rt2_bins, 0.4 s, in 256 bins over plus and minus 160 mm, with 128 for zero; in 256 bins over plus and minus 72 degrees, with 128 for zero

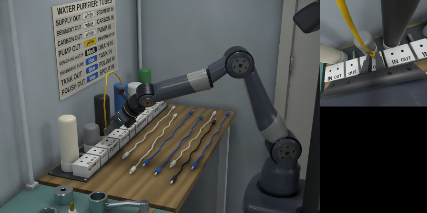R 683 180 895, 71 0 -70, 0 -100 0, 14. Base. Camera -53 1498 1526, 35 -87 -34, -93 -37 0

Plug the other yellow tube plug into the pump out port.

0 127 128 122 128 128 128 254 128 128 128
